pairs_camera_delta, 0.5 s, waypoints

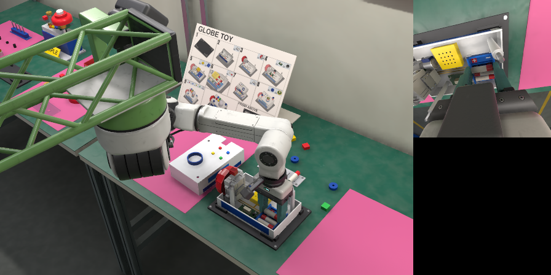R 180 202 1343, 8 77 64, 74 38 -56, 49. Base. Camera 1068, -8 -77 -64

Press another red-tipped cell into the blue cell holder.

position x=+0 y=+1 z=+1 rotation rx=+0.0 ry=+0.1 rz=-0.1 grip=+15
